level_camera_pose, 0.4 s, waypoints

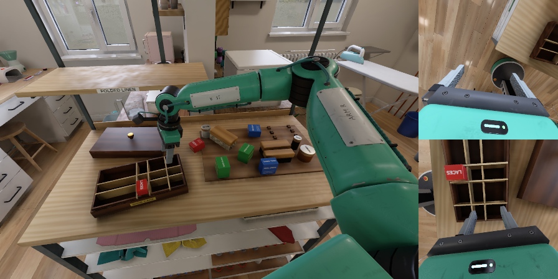R -152 437 451, -19 98 -6, -42 -3 91, 56. L -580 277 168, 0 100 0, 92 0 38, 110. Base. Head -23 39. Camera 544, 0 63 77, 100 0 0
R462609363481598494458497591056 L355569292500600500592500538110 B500500500 E500500

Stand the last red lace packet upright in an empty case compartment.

R469609374507599509452495588056
